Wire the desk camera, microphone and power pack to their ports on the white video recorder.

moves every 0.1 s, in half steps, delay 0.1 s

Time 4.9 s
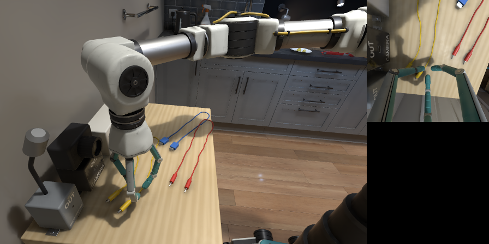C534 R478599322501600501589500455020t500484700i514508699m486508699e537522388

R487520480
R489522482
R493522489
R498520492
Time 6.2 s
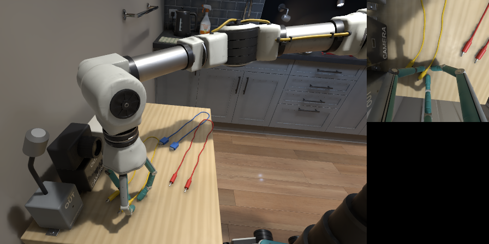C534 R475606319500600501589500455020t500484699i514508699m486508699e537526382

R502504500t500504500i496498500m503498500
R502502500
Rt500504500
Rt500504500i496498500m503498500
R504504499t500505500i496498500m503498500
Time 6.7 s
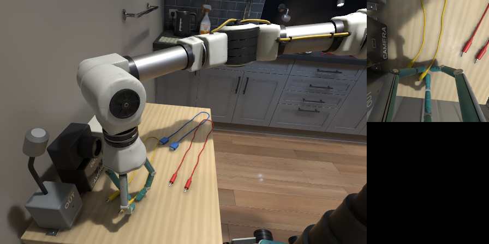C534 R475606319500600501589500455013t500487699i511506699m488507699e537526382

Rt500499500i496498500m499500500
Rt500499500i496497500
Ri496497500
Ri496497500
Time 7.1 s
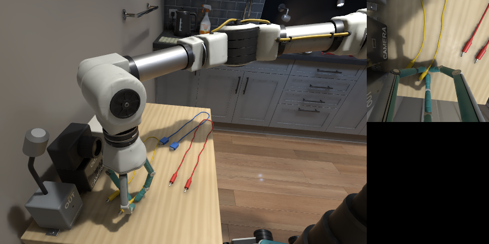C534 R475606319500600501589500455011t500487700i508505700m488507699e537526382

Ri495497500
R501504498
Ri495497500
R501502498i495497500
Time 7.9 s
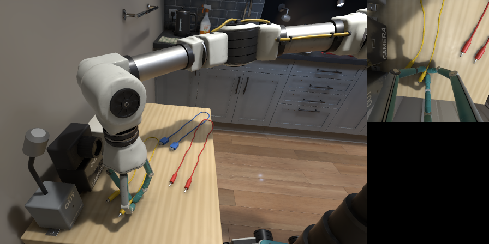C534 R475606319501600501589500455008t500486700i503502700m488507699e537526382

R501476498i486491493m513493495
R501478498t500509497i488492494m508495497
R501482498t500510496i486491493m510495496
R501488498
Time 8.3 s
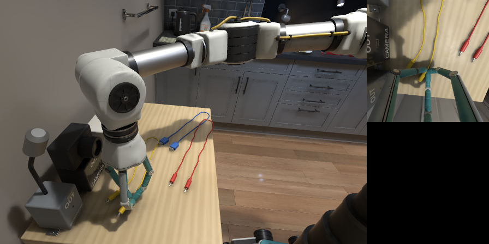C534 R475603319501600501590500455001t500490698i501502699m493504697e537524383

hold
Rt500510497
hold
hold
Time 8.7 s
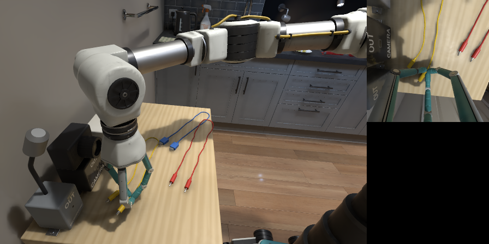C534 R475602319501600501589500455001t500490698i501502699m493504697e537524383

R502486500
R502472501500502500500
R502454516500508502500
R502444534500514502500
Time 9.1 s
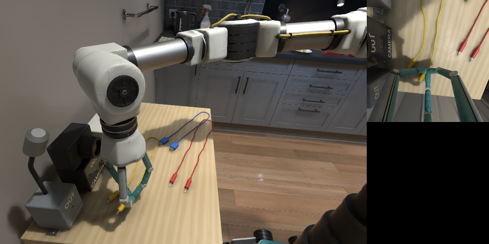C534 R475600319501600501589500455001t500490698i501502699m493504697e537523383

R500446560499524504500
R499456582499534504500
R501470597499540504500
R500478603499542504500
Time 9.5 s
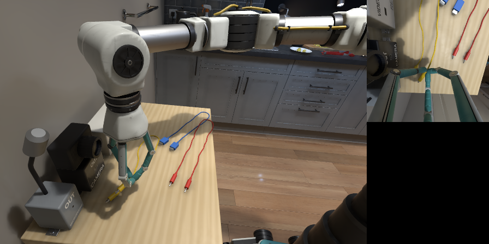C534 R475592328498600501583502445001t500490698i501502699m493504697e538519392

R499484605499544504500
R499488605499544504500
R499492605499544504500
R501494605499544504500
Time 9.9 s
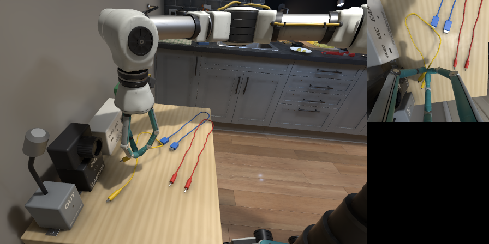C534 R474589346496600500567503425001t500490698i501502699m493504697e543518406

R501496605499544506500
R499498605499544506500
R499500605498544507500
R499502605497542505500
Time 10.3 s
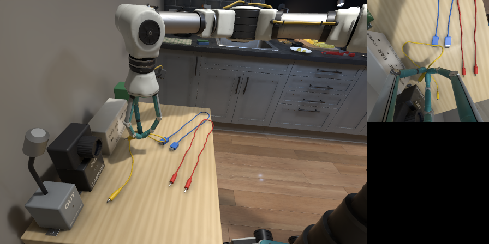C534 R474589364493600501545504411001t500490698i501502699m493504697e549518419

R499504605495542505500
R498508603495542505500
R498512603496544507500
R496514596498540507500
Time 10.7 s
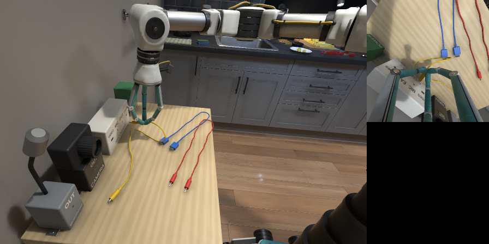C534 R473590382490599501521503402001t500490698i501502699m493504697e556519429

R488518577497532505500
R478522553499522502500
R472520529
R476516510500506502500
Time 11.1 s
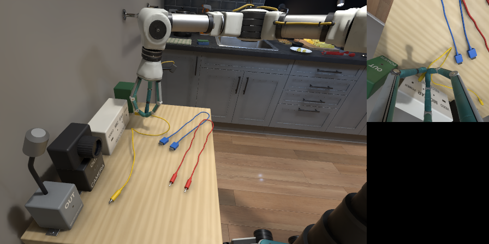C534 R471593397487599501501501400001t500490698i501502699m493504697e561520434

R484508502
hold
R498500499
hold
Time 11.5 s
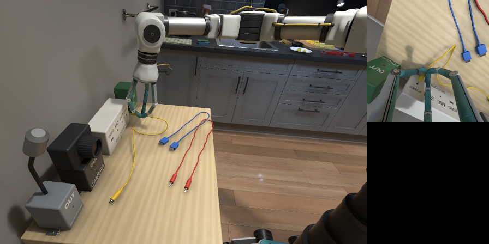C534 R467596398487599501498501400001t500490698i502502699m493504697e560521432

hold
hold
hold
R497496497500500498500
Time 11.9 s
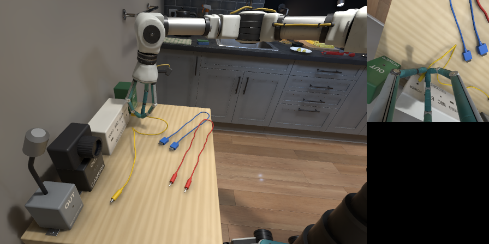C534 R467596398486599501498501400001t500490698i502502699m493504697e560521432

R495494495
R491494496499500496500
R491494496501500496500
R493498498
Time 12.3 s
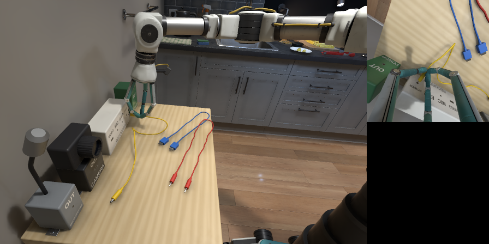C534 R466596398488599501498500400001t500490698i502502699m493504697e558521431

R495500497
R497502497
R498502499
R495502497
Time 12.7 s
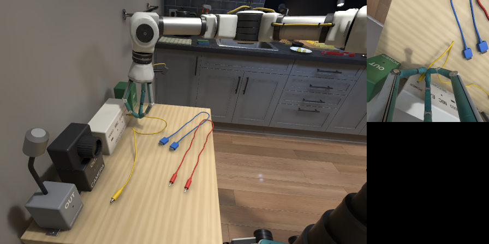C534 R465596398489599501498501400001t500490698i502502699m493504697e557521429

R495500497
R495496497
Rt500511496i485490492m510494496
R498494499t500513495i483489491m512493495
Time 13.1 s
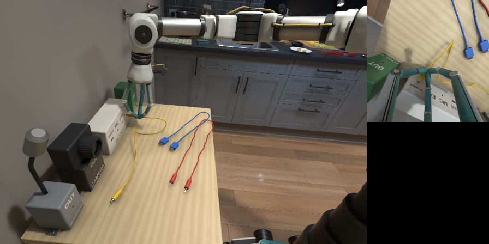C534 R464597398489599501498501400000t500490698i502502699m494504697e556521428

Rt500514495i481488490m513492494
Rt500515494i480487489m514491493
hold
hold
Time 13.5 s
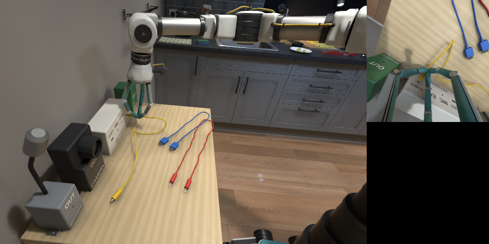C534 R464596398489599501498501400000t500490698i502502699m495503697e556521428

Rm514492494
R495496497t500523491i470482483m524486488
R493496498t500528487i464478477m530483483
R489494498t500529487i463478476m530482483
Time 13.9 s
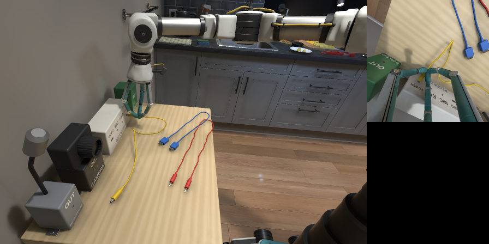C534 R464596398489599501498501400000t500490698i502502699m495503696e556521428

R487494499
R487494499499500504500m530482483
R488496501500500510500i463477476
R486496501501500514500
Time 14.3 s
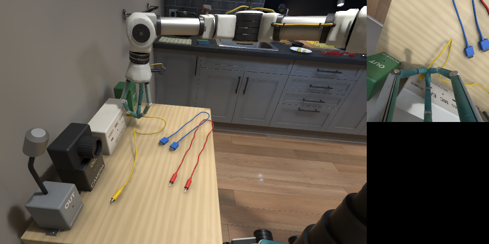C534 R463596398490599501499501400000t500491698i502502699m496503696e555521427

R484494502502500516500
R484494500501500514500
R489494498500500510500
hold
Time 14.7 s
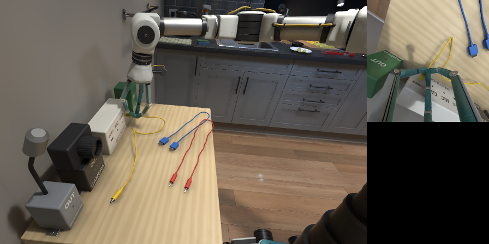C534 R462596398483599502499501400000t500491698i502502699m496503696e557522429

hold
hold
R495494497
R501496496
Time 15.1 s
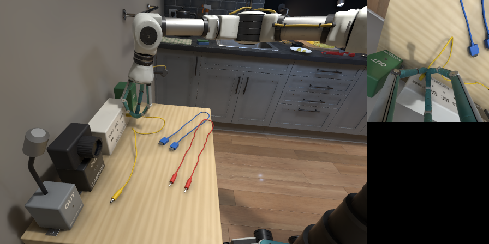C534 R462596398482598502499501400000t500491698i502502699m496503696e558522430

R503496495
R505496495t500528487i463478476
Rt500521491i474484484m521487489
R501496496t500506498i494496495m504497498
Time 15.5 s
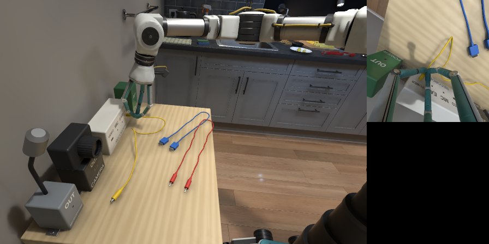C534 R462596398481598502499501400000t500491698i502502699m496503696e559522431

R503496495t500495501i510505500m492504503
R504496493t500494501i512506500m491505503
R508496492t500494502i513506502
R511494493t500497501i506503501
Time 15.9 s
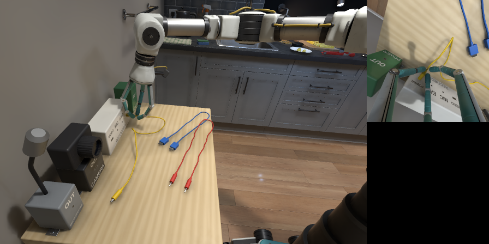C534 R462596397480598501499501400015t500486699i512507699m488507699e559522431

R511484495i501500500
R511474493500498500500t500501500i498499500
R516464480502492500500
R521462460503480497500
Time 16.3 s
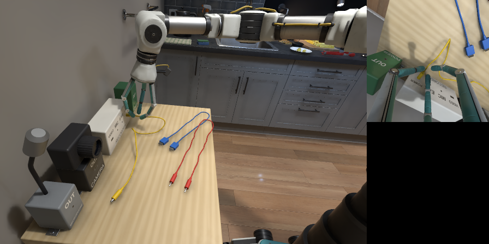C534 R464594397480598501499501400019t500484700i514508700m487508699e560521432

R526472428509462496500
R529484398513446495500e475486471
R528494376515436494500e463488456
R522496369515430494500
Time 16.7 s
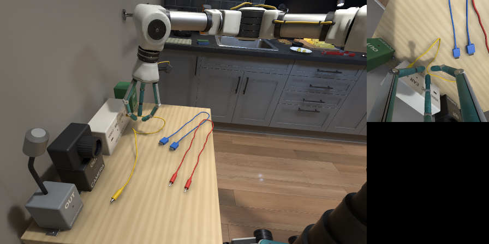C534 R468590385482598502522506403018t500485700i513508700m487508699e558519431

R519500366515428492500
R515500367515426492500
R511502366515426492500
R507504367513426493500
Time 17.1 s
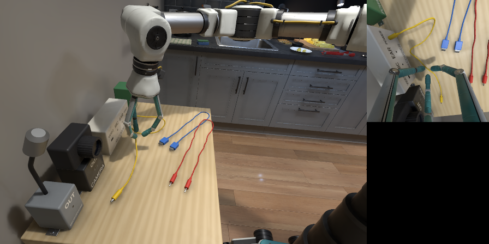C534 R471590363485599504560512421018t500485700i513508700m487508699e550517420

R501512368512428491500
R498522371512430491500
R494532380510436491500
R492540397509444494500
